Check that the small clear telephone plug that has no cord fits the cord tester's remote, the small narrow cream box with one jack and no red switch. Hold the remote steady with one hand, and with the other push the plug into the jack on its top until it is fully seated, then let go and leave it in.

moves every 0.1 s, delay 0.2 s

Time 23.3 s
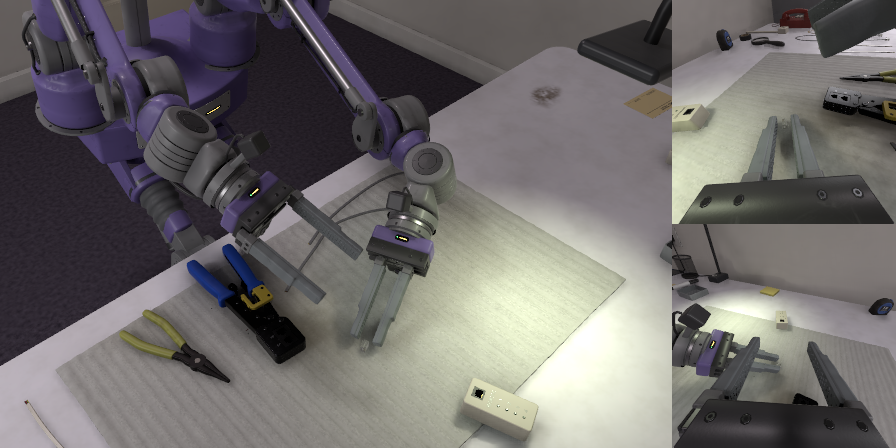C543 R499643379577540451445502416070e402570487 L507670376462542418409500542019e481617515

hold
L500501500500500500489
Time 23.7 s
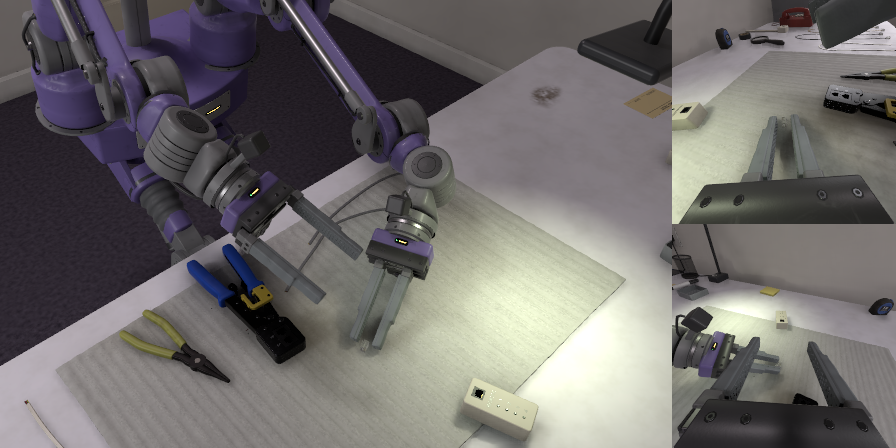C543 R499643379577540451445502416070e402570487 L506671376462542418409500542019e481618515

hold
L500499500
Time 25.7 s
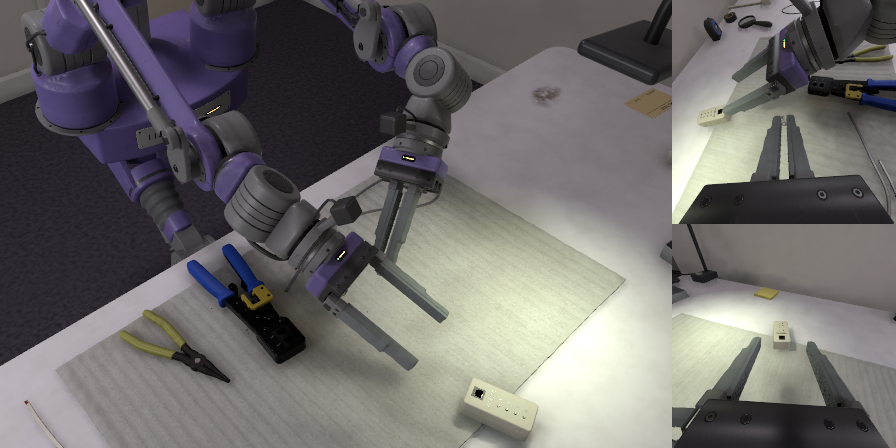C543 R527654362577540451446502416067e419593470 L512651393470567432415514551007e478596524

R507509495 L511480536511505486500
R502503499 L511480536512505486500
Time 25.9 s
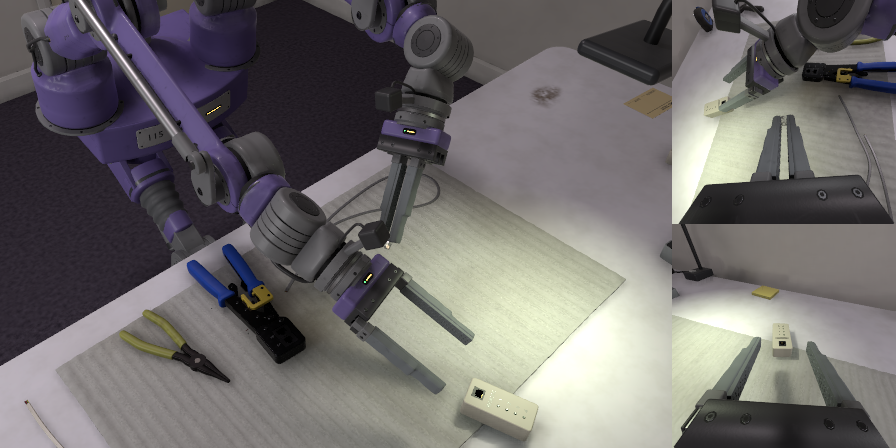C543 R533659359577540451446502416067e422602466 L514647401475575439419518556007e476590528

L511480535512505486500
L510481533511504487500
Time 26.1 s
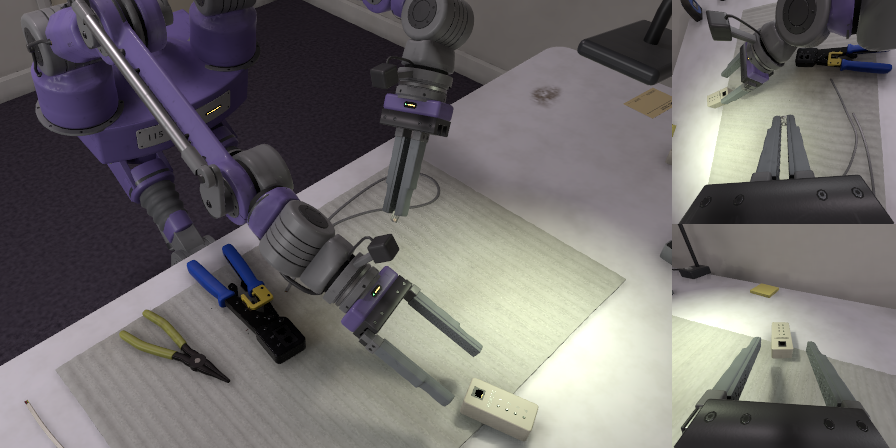C543 R535661357577540451446502416067e424606465 L517642409481582446423522560007e475586531

L508486525508503490500
L505491516505502494500
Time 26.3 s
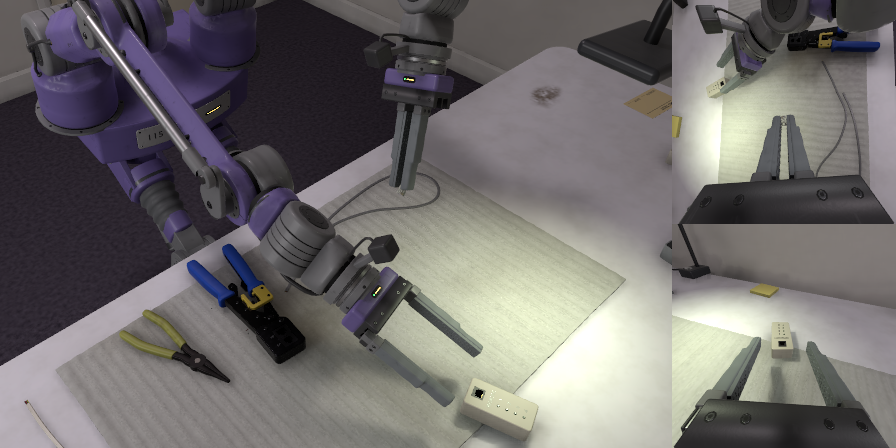C543 R535661357577540451446502416067e424606465 L519638416488588454428524565007e473582533

L502497508503501497500
hold
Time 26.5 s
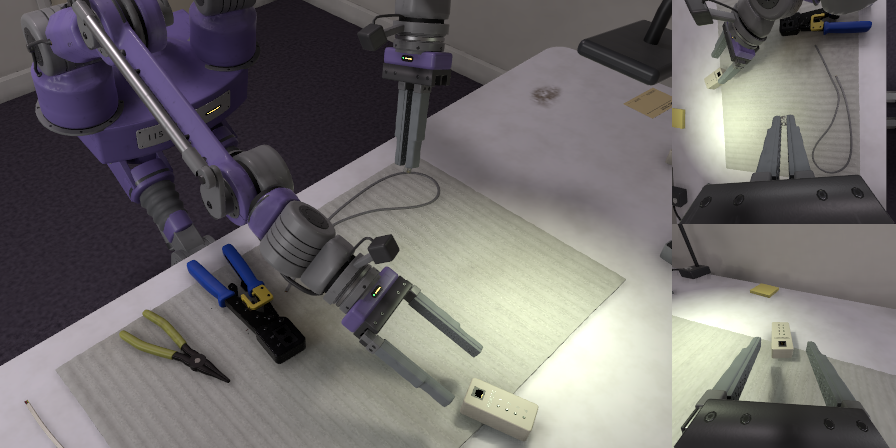C543 R535661357577540451445502416067e424606465 L521635422494591460432526568007e472579536

L500500500
hold
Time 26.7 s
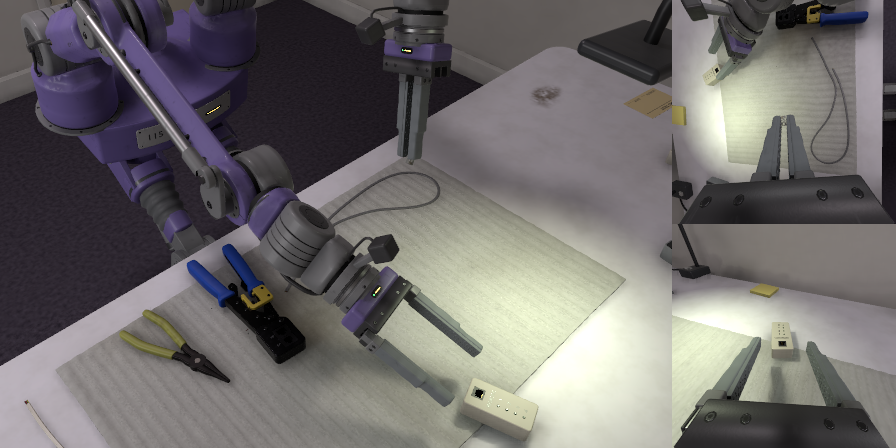C543 R535661357577540451445502416067e424606465 L522634424496593462433526569007e471578537

R501501500500500500495
R504506498
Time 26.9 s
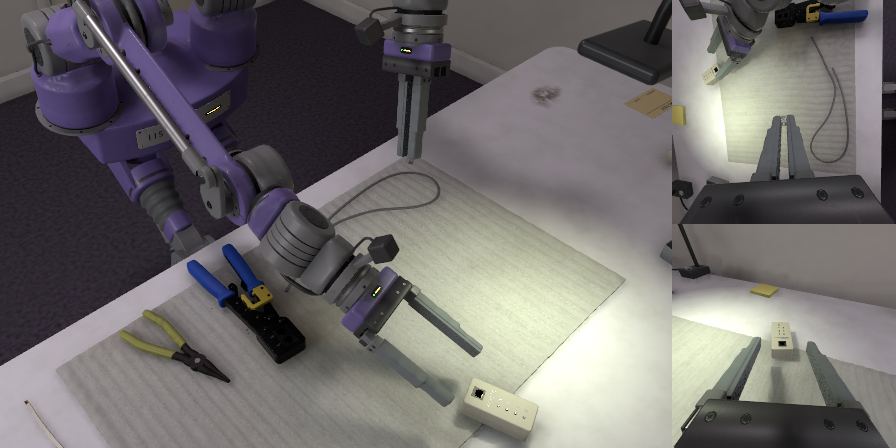C543 R535661357577540451445502416067e424606465 L522634424496593462433526570007e471578536

R508511496500500500491
R509514495
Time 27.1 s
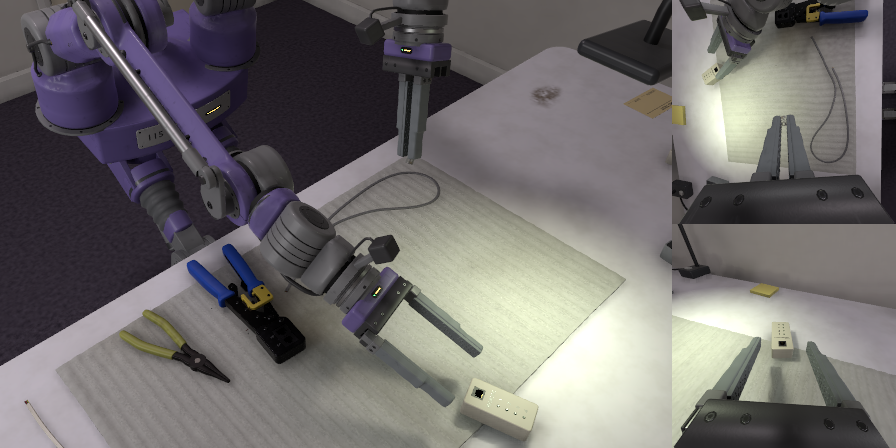C543 R535662357577540451445502416065e424606465 L522634424496593463433526570007e471579536

R508513496
R506510497
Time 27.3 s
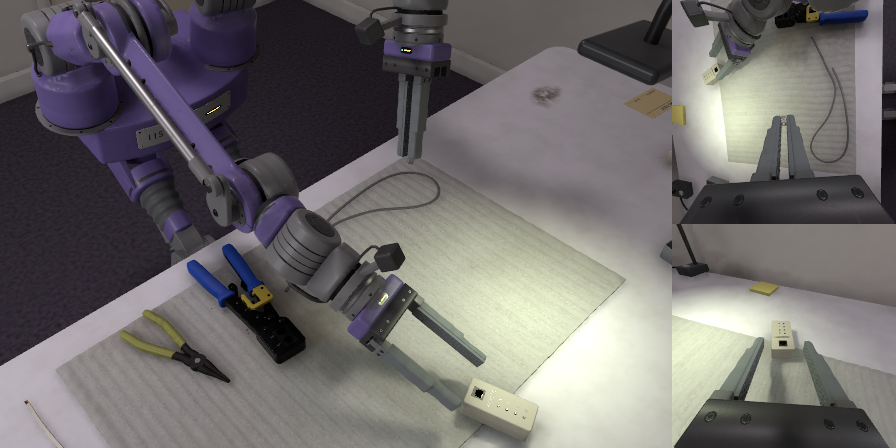C543 R537665356577540451446502416058e425609464 L522634424496593463433526569007e471579536

R504507498
hold
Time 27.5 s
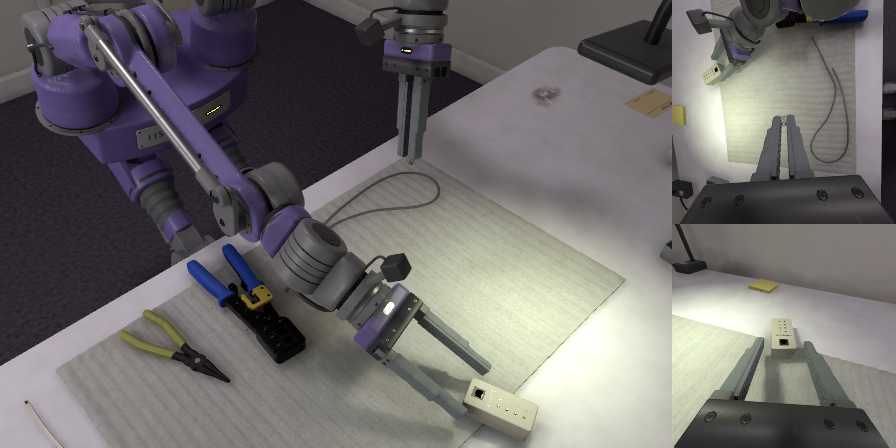C543 R539667356577540451446502416058e426613463 L522634424496593462433526569007e471579536

hold
R500500500500500500460
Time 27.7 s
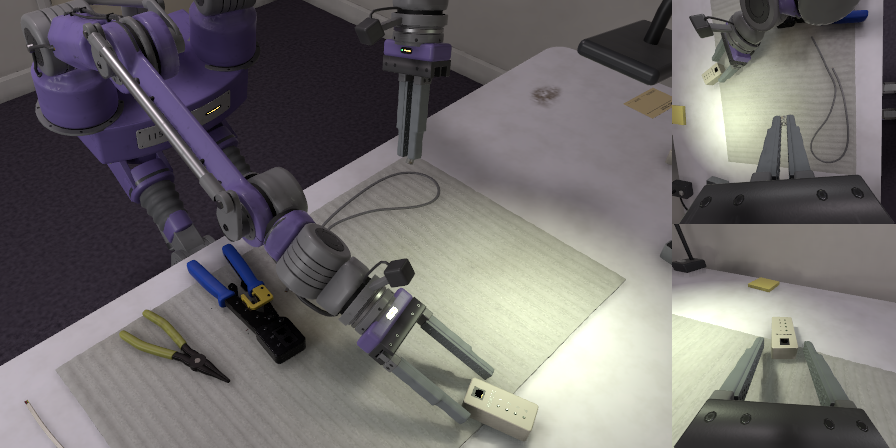C543 R539669355577540451446502416058e427615463 L522634424496593462433526569007e471579536

R500500500500500500460
R500500500500500500460
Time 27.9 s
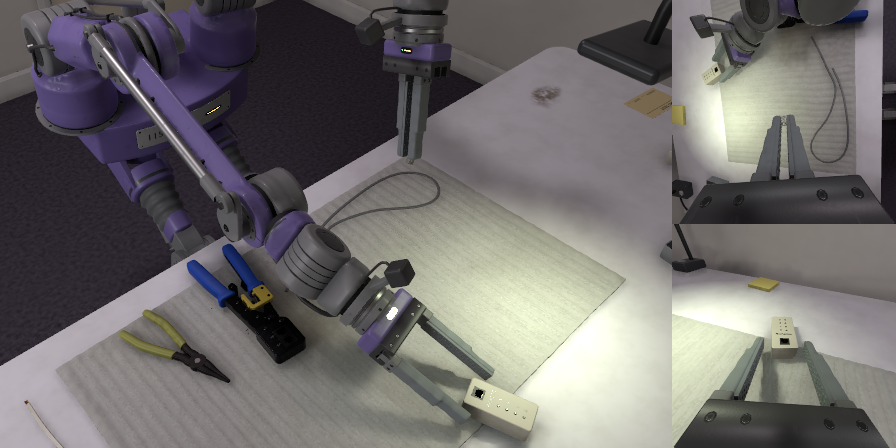C543 R539669355577540451445502416058e427616463 L522634424496593462433526569007e471579536

R500500500500500500460
hold
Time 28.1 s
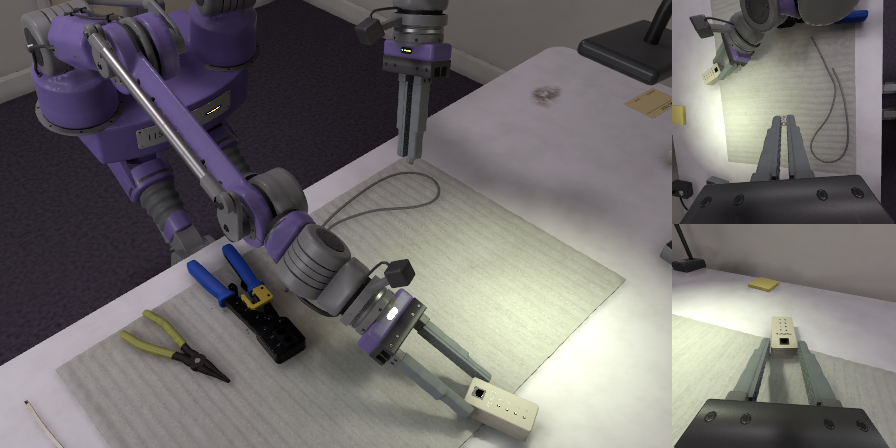C543 R539669355577540451446502416037e427616463 L522634424496593462433526569007e471579536

R500497500
R500492500
